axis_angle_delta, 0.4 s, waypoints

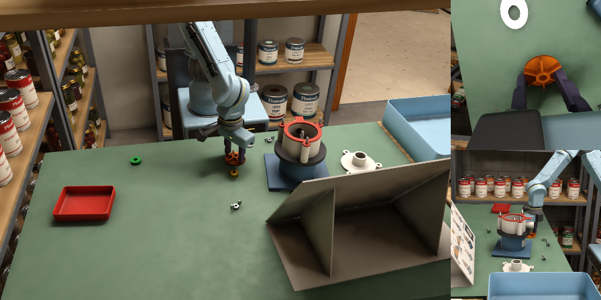R 491 2 20, -1 -1 -100, 82 57 -1, 42. Base. Camera 1390 -173 721, -78 14 -61, 17 98 1

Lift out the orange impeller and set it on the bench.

position: -0.3 -0.2 -0.2; gripper: 4.2
base: 0.0 0.0 0.0
